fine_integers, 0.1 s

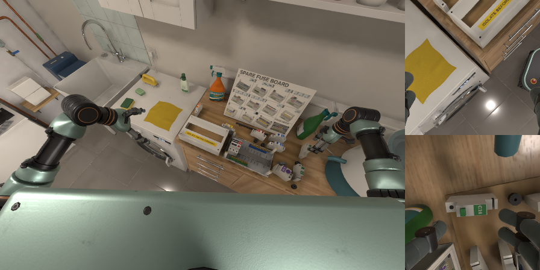R 437 -570 123, 0 0 -100, -84 54 0, 58, tips 0 -38 145, 12 37 147, -12 37 146. L 438 274 255, 35 -32 -88, -92 -32 -24, 126, tips 0 75 145, 12 -74 147, -12 -74 147. Base. Camera 119 5 760, 49 1 -87, 3 -100 0
43684,-57019,12271,-15085,27545,10,5819,0,-3802,14545,1151,3739,14662,-1152,3714,14645,43804,27408,25531,23929,-18043,7536,12610,0,7511,14546,1152,-7408,14654,-1152,-7408,14653,0,0,0

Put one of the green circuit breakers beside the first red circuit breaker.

43660,-57323,12145,-15065,27534,46,5791,0,-3769,14548,1152,3734,14656,-1151,3681,14641,43775,27072,25660,23934,-18071,7546,12610,0,7516,14543,1151,-7410,14652,-1151,-7410,14652,1,41,1
